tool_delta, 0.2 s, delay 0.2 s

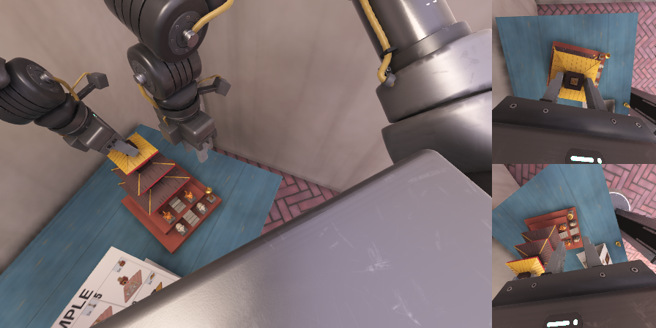R -110 390 275, 0 100 0, 78 0 -63, 32. L -283 411 305, 20 95 24, 77 0 -64, 40. Base. Camera 717, 0 85 53, 100 0 0

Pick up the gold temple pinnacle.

R481529566500500507502 L512500464500500500500 B500500500
